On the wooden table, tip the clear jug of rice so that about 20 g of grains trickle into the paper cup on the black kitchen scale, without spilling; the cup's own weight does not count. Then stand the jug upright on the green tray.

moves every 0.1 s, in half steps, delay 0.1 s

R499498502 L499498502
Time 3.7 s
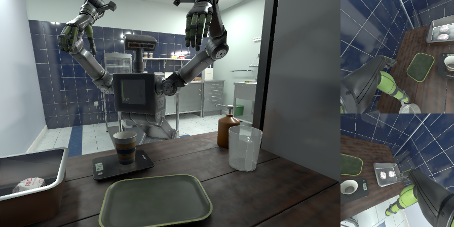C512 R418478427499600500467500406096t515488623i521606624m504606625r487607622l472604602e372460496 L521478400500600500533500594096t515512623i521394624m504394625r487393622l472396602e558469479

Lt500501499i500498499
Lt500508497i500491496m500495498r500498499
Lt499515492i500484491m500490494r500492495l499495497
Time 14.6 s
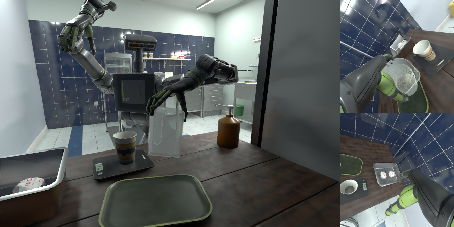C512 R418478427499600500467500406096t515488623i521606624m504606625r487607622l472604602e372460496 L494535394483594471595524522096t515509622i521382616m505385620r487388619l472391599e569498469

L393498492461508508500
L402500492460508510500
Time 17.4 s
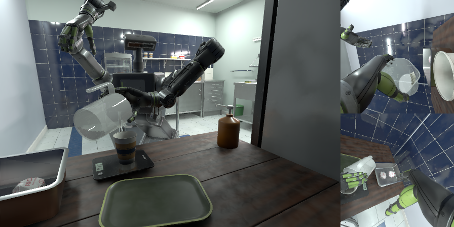C512 R418478427499600501467500406096t515488623i521606624m504606625r487607622l472604602e372460496 L454531401460531414585547477096t517509622i521382616m504385620r488389619l472391599e547476456

L501500512496496498500
L505502518490496502500
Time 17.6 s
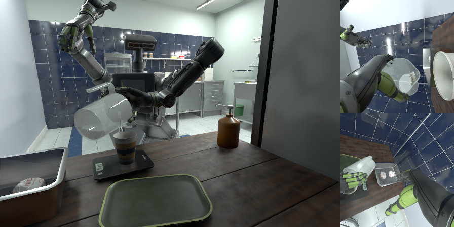C512 R418478427499600501467500406096t515488623i521606624m504606625r487607622l472604602e372460496 L454532401461530413586546478096t517509622i521382616m504385620r488389619l472391599e546475456

L506504520482498505500t496464501i500522507
L510508522477498507500
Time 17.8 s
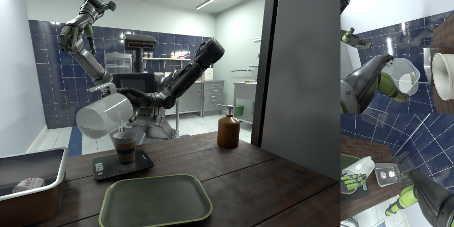C512 R418478427499600500467500406096t515488623i521606624m504606625r487607622l472604602e372460496 L455532403461524411585546476096t517509622i521382616m504385620r488389619l472391599e547477455

L510508522474500508500
L508506521474500508500
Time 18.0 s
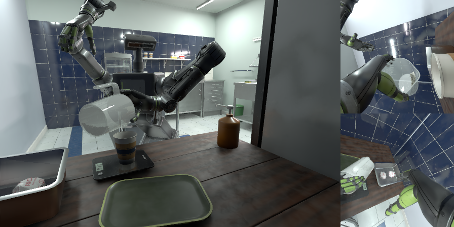C512 R418478427499600500467500406096t515488623i521606624m504606625r487607622l472604602e372460496 L456533405461515409584546472096t516509622i521382616m504385620r488388619l472391599e548481453

L505504518474500508500
L504502515476500509500
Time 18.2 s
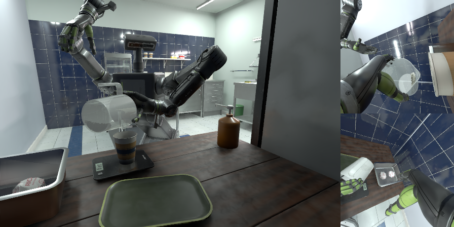C512 R418478427499600500467500406096t515488623i521606624m504606625r487607622l472604602e372460496 L457533407461505408583546467096t516509622i521382616m504385620r488388619l472391599e548485451

L503502512479500508500
L501500512482500505500
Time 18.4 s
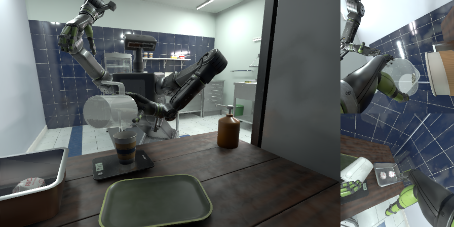C512 R418478427499600500467500406096t515488623i521606624m504606625r487607622l472604602e372460496 L458533408461497408581546464096t516509622i521382616m504385620r488388619l472391599e548489449

L500498509485500504500
L501498507490500502500t496465501m499519503
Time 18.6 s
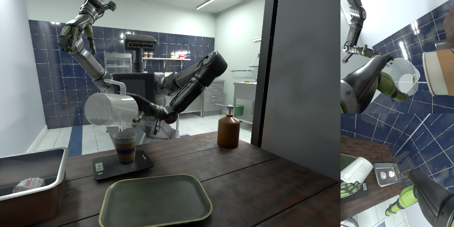C512 R418478427499600501467500406096t515488623i521606624m504606625r487607622l472604602e372460496 L458533409461493408581545462096t516509622i521382616m504385620r488388619l472391599e548490448

L501498507495500502500
L502498514
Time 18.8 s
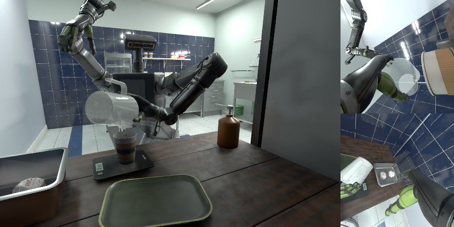C512 R418478427499600501467500406096t515488623i521606624m504606625r487607622l472604602e372460496 L458533409461490409580545461096t516509622i521382616m504385620r488388619l472391599e548491447

L502496514
L496496494
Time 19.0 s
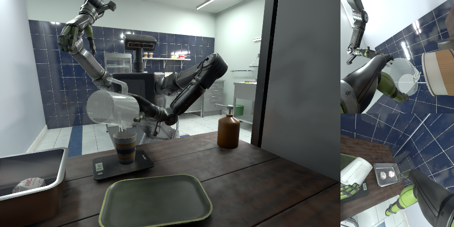C512 R418478427499600501467500406096t515488623i521606624m504606625r487607622l472604602e372460496 L459533411461489409580545460096t515509622i521382616m504385620r488388619l472391599e549492448

L490498480498500499500
L496498498
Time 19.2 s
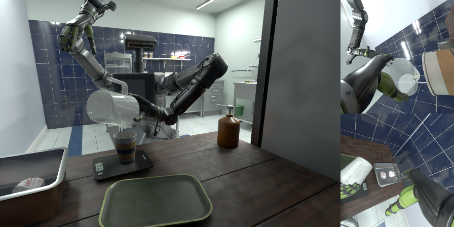C512 R418478427499600500467500406096t515488623i521606624m504606625r487607622l472604602e372460496 L458533409461489409580545460096t515509622i521382616m504385620r488388619l472391599e548492447

L504498520
R500498504 L502496505
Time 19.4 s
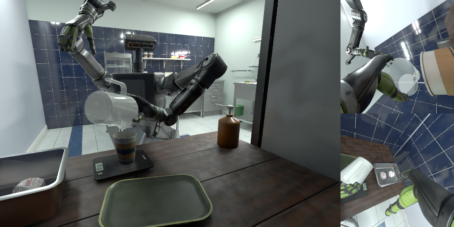C512 R418478427499600501467500406096t515488623i521606624m504606625r487607622l472604602e372460496 L458534410461489409580544460096t515509622i521382616m504385620r488388619l472391599e548492447

L492496483e486494491
L493496490e487494494
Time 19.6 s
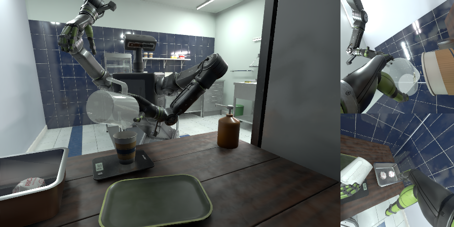C512 R418478427499600500467500406096t515488623i521606624m504606625r487607622l472604602e372460496 L458533408461489409580545460096t515509622i521382616m504385620r488388619l472391599e547492447

L500498509
L502496514
